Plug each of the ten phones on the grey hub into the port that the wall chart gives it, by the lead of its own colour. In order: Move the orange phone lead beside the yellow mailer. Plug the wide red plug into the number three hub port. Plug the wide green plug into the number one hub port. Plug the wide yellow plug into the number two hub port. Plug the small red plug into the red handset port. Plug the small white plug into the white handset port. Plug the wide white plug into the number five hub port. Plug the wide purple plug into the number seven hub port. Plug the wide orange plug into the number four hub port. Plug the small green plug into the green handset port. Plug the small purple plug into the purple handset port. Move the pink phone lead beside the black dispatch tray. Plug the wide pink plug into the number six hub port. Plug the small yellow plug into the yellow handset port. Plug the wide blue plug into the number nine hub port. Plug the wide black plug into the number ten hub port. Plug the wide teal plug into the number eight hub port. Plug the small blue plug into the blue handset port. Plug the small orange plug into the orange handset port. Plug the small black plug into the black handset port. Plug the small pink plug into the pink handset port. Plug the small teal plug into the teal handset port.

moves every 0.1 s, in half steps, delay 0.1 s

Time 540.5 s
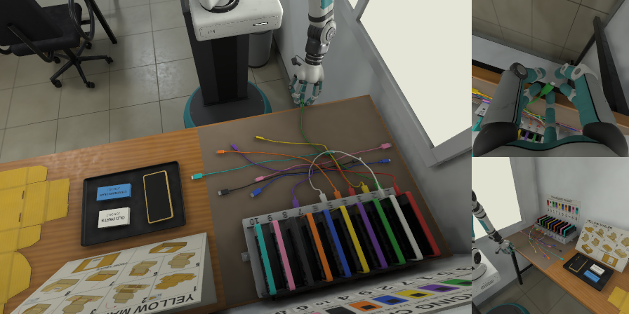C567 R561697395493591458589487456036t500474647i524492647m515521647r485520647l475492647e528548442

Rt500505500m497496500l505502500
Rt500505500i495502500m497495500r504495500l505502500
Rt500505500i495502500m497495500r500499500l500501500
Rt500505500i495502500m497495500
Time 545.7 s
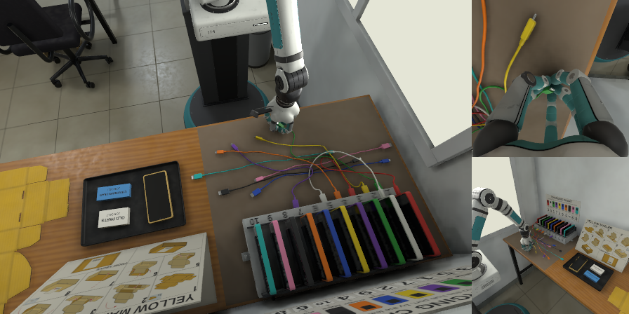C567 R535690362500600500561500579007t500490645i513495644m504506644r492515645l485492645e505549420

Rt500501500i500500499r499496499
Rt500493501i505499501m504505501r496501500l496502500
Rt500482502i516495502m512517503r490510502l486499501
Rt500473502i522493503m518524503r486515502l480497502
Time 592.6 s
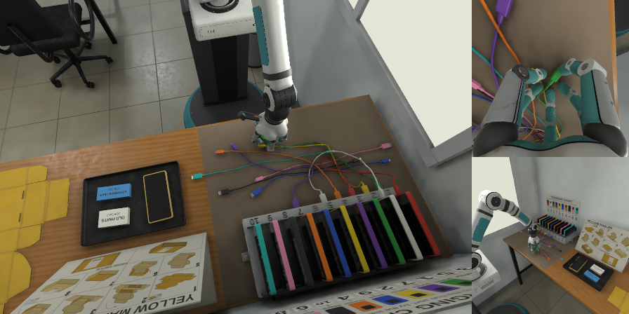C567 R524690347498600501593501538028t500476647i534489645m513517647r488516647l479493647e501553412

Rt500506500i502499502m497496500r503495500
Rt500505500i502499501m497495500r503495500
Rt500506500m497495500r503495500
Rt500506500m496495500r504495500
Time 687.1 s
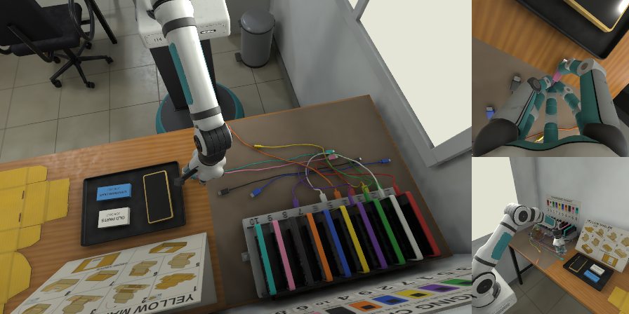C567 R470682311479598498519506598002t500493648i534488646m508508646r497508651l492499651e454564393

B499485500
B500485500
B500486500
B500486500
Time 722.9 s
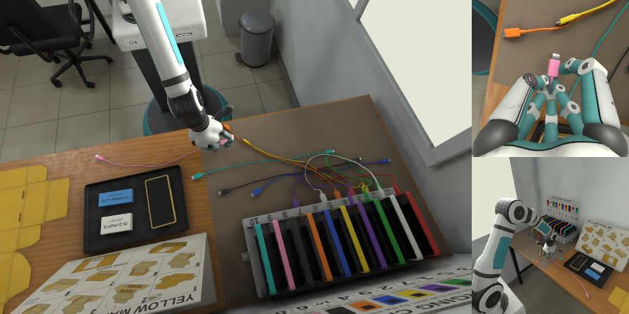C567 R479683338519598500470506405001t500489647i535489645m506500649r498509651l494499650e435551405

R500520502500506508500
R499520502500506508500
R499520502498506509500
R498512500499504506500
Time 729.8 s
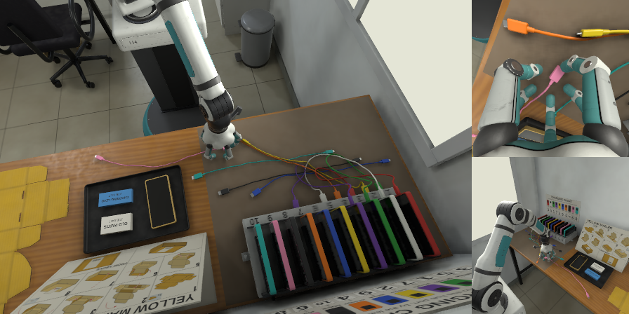C567 R482689339496600499497499400051t500466647i539487646m519526647r480528647l468489647e445557402

R492512502500500500500t500505500i497502501m497496500r503496500l505502500
R492512502500500500500t500505500m497496500r503496500l505502500
R492512502502500500500t500505500m497496500r503496500l505502500
R493512504502500500500t500505500m497496500r503496500l505502500
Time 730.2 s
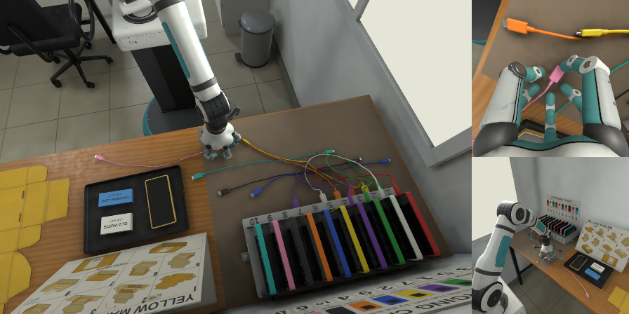C567 R482690339500600499497499400040t500472647i539486646m516522647r483524647l473491647e444556402

R493512504500500500500t500505500m497495500r503496500l505502500
Rt500505500i500501501m496495500r503495500l505502500
Rt500505500i501500501m496495500r503495500l505502500
Rt500505500m496495500r503495500l505502500
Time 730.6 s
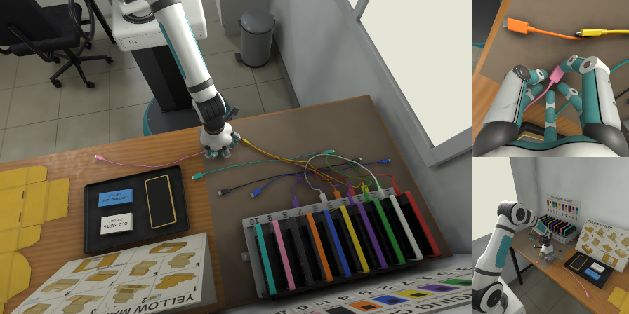C567 R482690339503600500498500400028t500479647i539487646m512517647r486519647l479493647e443556402

Rt500505500i502500501m496495500r503495500l505502500
Rt500505500m496495499r503495500l506501500
R495510503t500505500m496495500r504495500l506501500
Rt500500499i502500501m496495499r504495499l506502499
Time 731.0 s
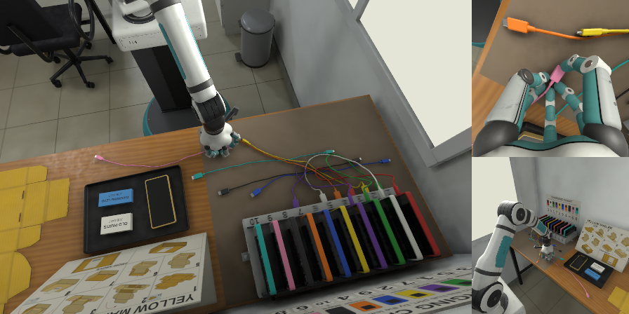C567 R482690339503600500498500400016t500484647i540486645m508512647r490514647l484495647e443556402

Rt500499499m500499499r504495499l506502499
Ri502500502r504495500l506502500
Ri503500502l505502500
Rr505494501l507503502
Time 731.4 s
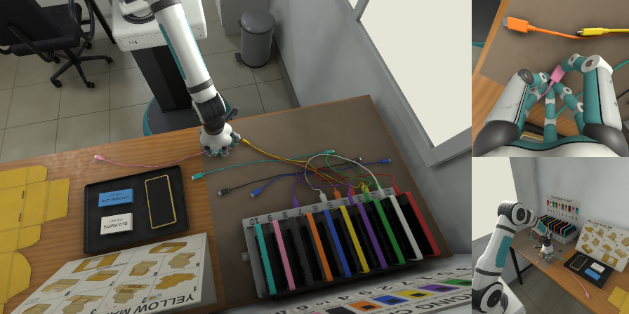C567 R482690339502600500498500400010t500484646i540486645m507510647r493509648l490496648e443556402

Rr505492500l508504500
Rr506492499l508504499
Rl502502498
Rt500503499i496502500m496497498r504493496l507505497
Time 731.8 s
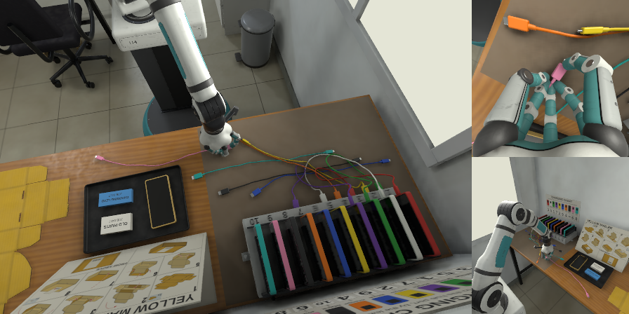C567 R482690339502600500497500400009t500483647i544485646m509510647r496506651l494495651e443556402

Rt500506497i491503498m494493495r507490492l511507493
Rr507490493l511507494
hold
Rm494496497
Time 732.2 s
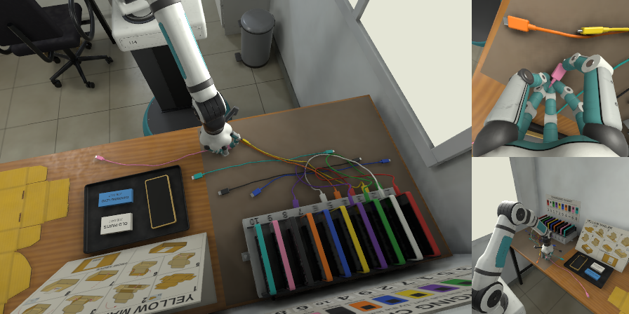C567 R482690339502600500497500400006t500485646i542486645m508507645r497506650l495495650e443556402

Rm494496497r507489494l511507494
Rt500506497i493503499m493495496r507488492l512507493
Ri492503499m493494495r508487492l514508492
Rt500507496i490503498m493494494r509486490l515508491
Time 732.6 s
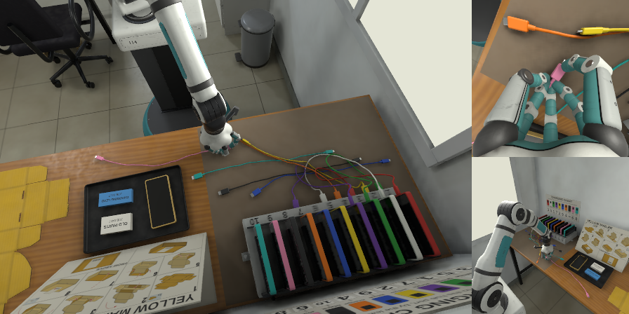C567 R482690339501600500497500400005t500485646i540487645m507506645r497506650l496496650e443556402

Rt500507496m492494494r509485490
Ri490504498l516508490
R497510505l516508491
hold
R497508505i491503499
hold
R497504505502500500500
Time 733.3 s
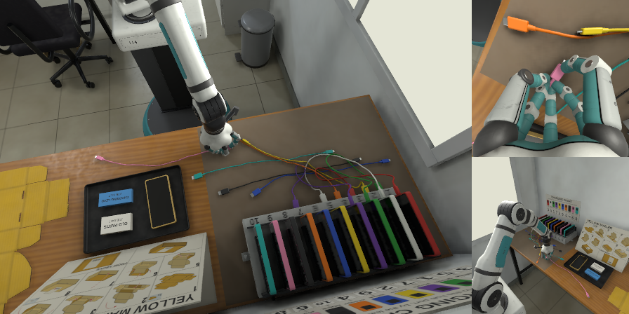C567 R482690339502600500497500400004t500486645i539487644m507506645r497506650l496496650e443556402

R495496503503500495500
R495484503505500488500
R495474503504500484500
R494468501504500483500m492494495
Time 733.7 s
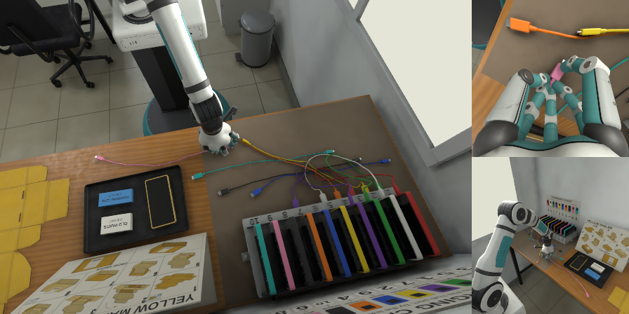C567 R482689339506600503497503400005t500486645i538487646m508506645r497506650l496496650e441555402

R494470499504500484500r509485491
R496474499504500484500
R498484500503500489500
R499492502
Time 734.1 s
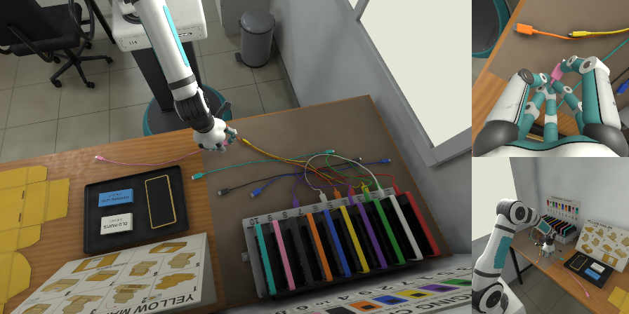C567 R481682339518598505498506400005t500486645i538487646m508505645r497506650l496496650e437552403

Rt500507497
hold
Rr509484491
Rt500507496i491504497
Rm492494494r509483490
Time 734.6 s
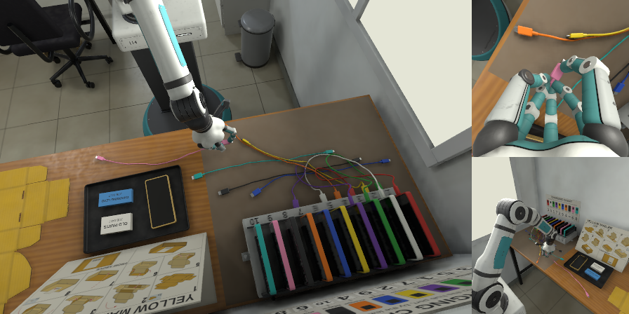C567 R481682339520598506498507400004t500486646i538487646m507505645r498507650l496496650e436552404

hold
hold
hold
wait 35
R500488500497506495500
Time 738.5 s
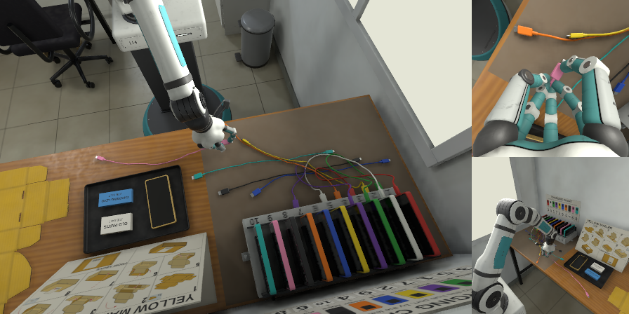C567 R481682339520598506498507400004t500486646i538487646m508505645r498506650l496496650e436552404

R501478498493514489500
R505466497490520484500
R509462496487524481500
R519462493485526479500
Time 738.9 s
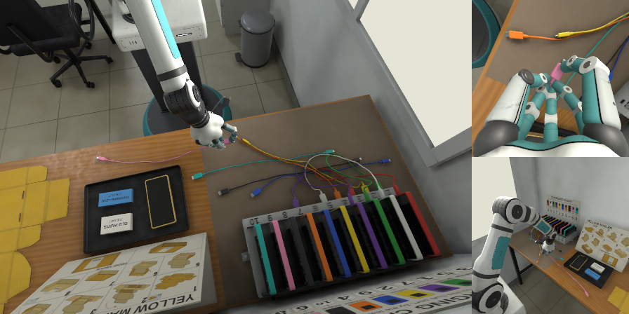C567 R483677338529596498487502401004t500486646i538487646m508505645r498506650l496496650e434548407

R526466489485526479500
R535470485485526481500
R542476479483528482500
R550482477484528483500
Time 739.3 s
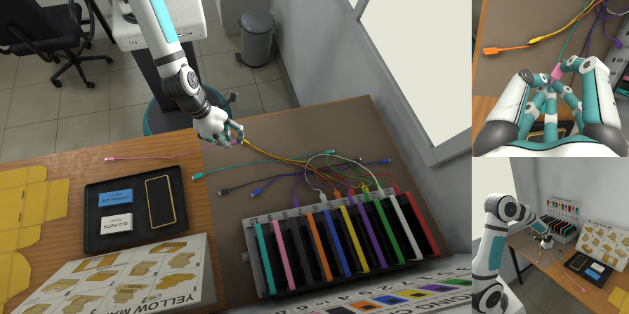C567 R492669334541588477464492407004t500486646i538487646m508505645r498506650l496496650e432544414

R554486478484530485500
R558488477484530485500
R560490475485532487500
R562490474485532489500
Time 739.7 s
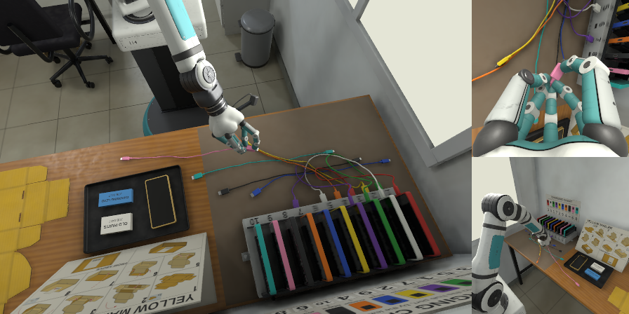C567 R503667328543581460446488417004t500486646i538487646m508505645r498507650l496496650e436544415

R564490474487532491500
R560494475490532492500
R556496476491530496500
R556498476493530498500
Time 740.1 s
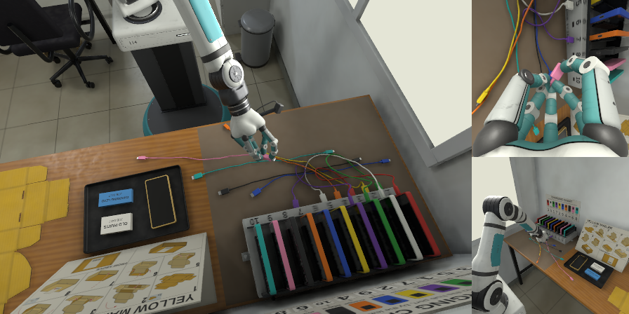C567 R516667322535575444426485434004t500486646i538487646m508505645r498507650l496496650e445548414

R558502475495534495500
R560508475497536495500
R558512475497536495500
R554516476499536494500
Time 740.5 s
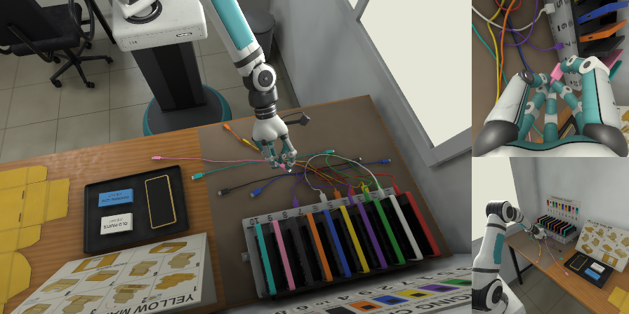C567 R528668316521572434412485455004t500486646i538487646m508505645r498507650l496496650e456556412

R552520477502536493500
R548524478506534492500
R544526479508534492500
R542528479508534492500
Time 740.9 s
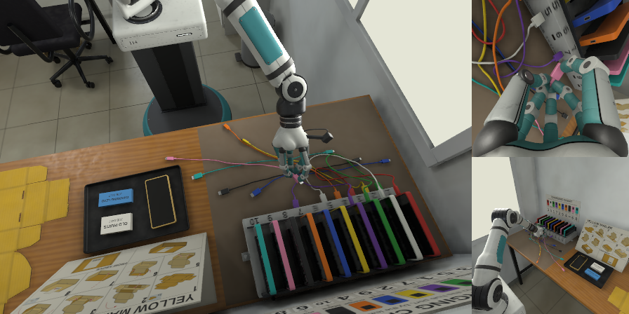C567 R541674310505575434402492484004t500486646i538487646m508505645r498507650l496496650e470574407

R538532480510532489500
R533536482512528489500
R526540481509522487500
R522540482503514489500
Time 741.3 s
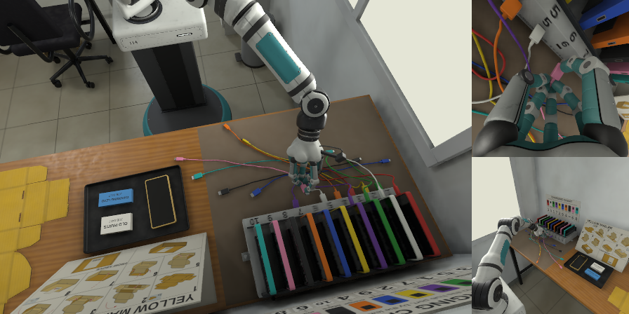C567 R548683305497580440400500505004t500486646i538487646m508505645r498507650l496496650e477593402

R515532486501506494500
R508518492500502498500
R503506497
hold
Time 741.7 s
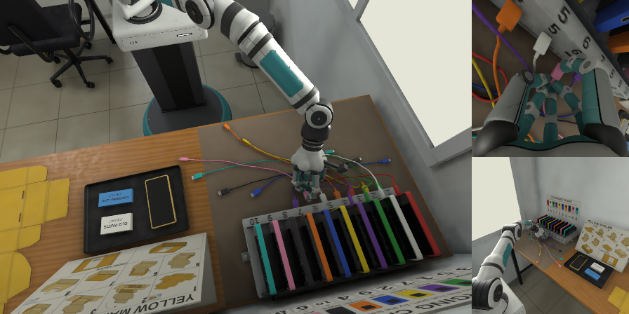C567 R551689303497580440400502508004t500486646i538487646m508505645r498507650l496496650e479602401

hold
hold
hold
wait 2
Rr509483490
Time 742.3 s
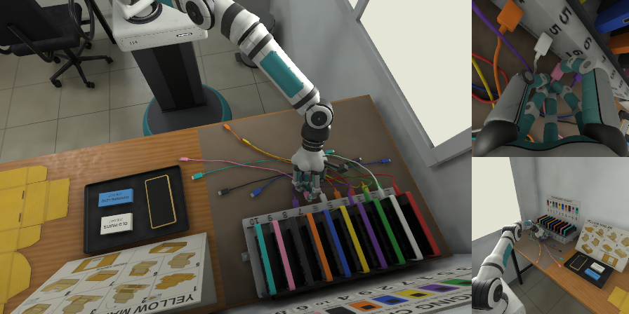C567 R551689303497580440400502508004t500486645i538487646m508505644r498507650l496496650e479601401

Rm491494495l516508491
hold
hold
Ri491504497
hold
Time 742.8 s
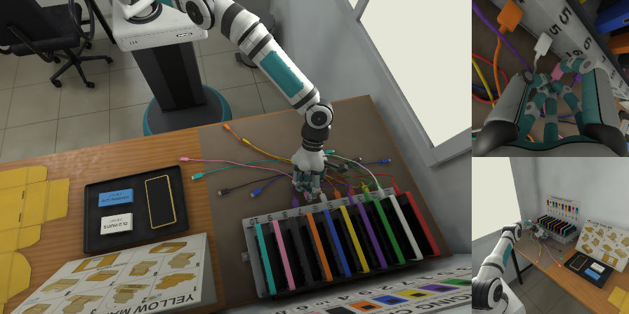C567 R551689303497580440400502508004t500486645i538487646m508504645r498507650l496496649e479601401

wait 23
R496496501
R497496497501498498500
R499494494502498493500
R498494492504498493500
R496494493504496493500
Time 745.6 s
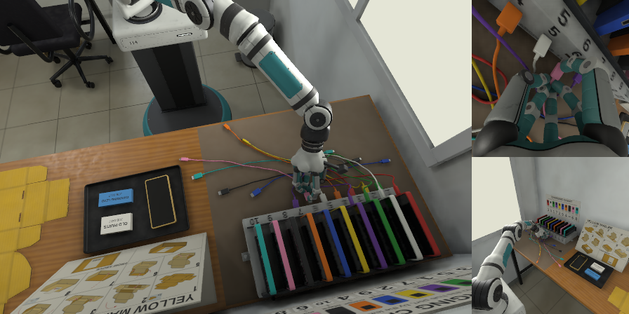C567 R551688302499581441400504507004t500486645i538486646m508504645r498507650l496496649e478601400

R498496492
R499496494
R499500496
R499496494
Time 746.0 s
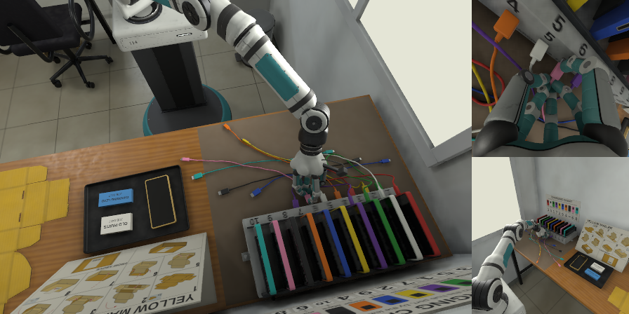C567 R551688300503582443400507505004t500486645i538486646m508504645r498507650l496496649e477601399

R499496494
R501496494
hold
hold
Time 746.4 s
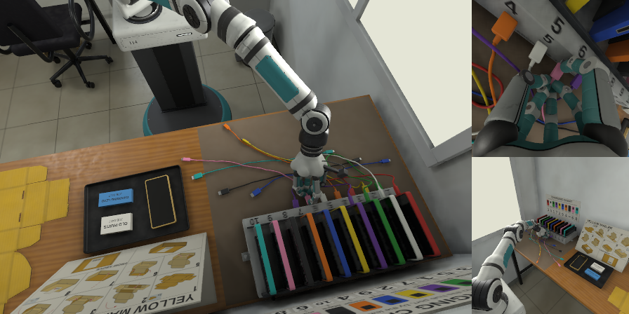C567 R552688300502582443400507506002t500488644i538487646m508504645r499507650l497496649e477603399

R499494494504500501500
R497492495508500500500
R496492493511500501500
R494494493511500501500
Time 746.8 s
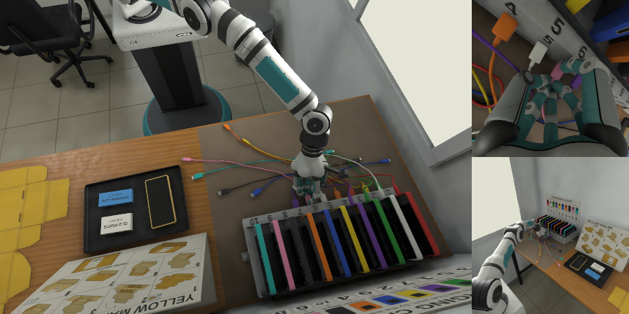C567 R552688300502583445400507506002t500488644i538487646m508504645r499507650l497496649e477604398

R494496493
R496498491
R496498491
hold
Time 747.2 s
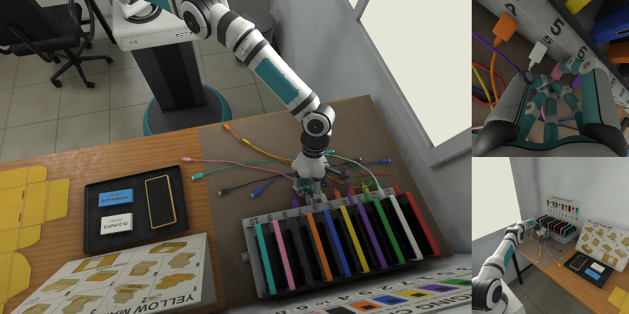C567 R552687300502585448400506506002t500488644i538488646m507504645r498507650l497496649e477606398

hold
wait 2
R494498491496500499500t500508496i487504495m489491491r513479486l520510487
R494498491489500499500t500509495i485505494m488490490r513478485l522510486
R496496491487500497500
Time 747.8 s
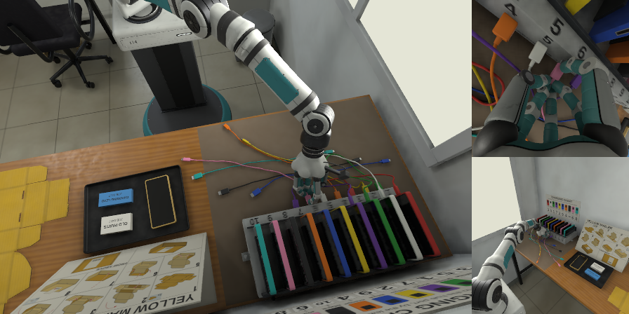C567 R551688300502584446400506506002t500488644i538487646m508504645r498507650l497496649e477605398

R497492495484500496500
R497490497484500496500m488489490r513477485l522510486
R499488496484500496500
R499494496483500496500t500509495i496502499
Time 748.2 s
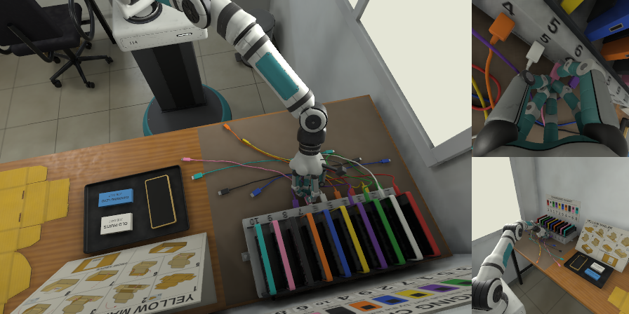C567 R551687299504577436401509505002t500489644i526491642m508504645r498507650l497497649e477598400

R501494496483500496500i499501500
R501492496483500496500
R501492498483500496500r513476484
R501492498489498497500
